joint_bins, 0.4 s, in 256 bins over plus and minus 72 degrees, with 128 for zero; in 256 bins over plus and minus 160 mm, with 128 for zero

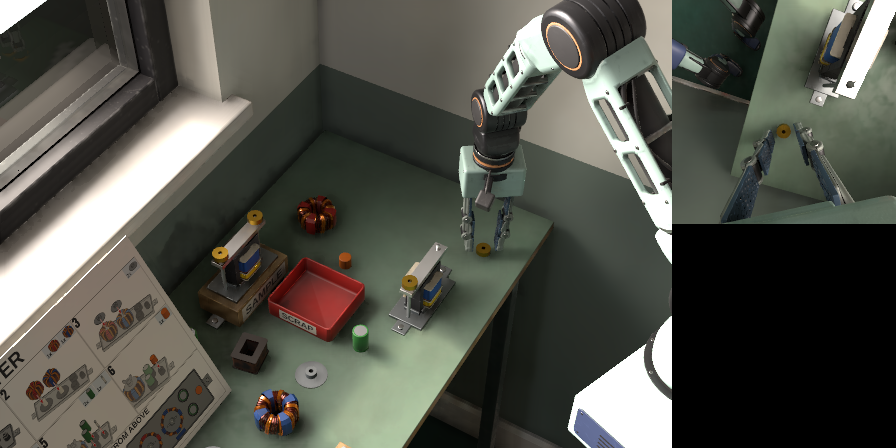R joints -9 38 -17 114 21 30 13, 475 -41 800, 1 0 -100, 58 81 0, 37. Torso joints 328. Camera -369 867 2120, 56 -40 -72, -61 -80 -3

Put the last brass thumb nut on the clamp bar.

129 131 130 127 129 125 127 68 128
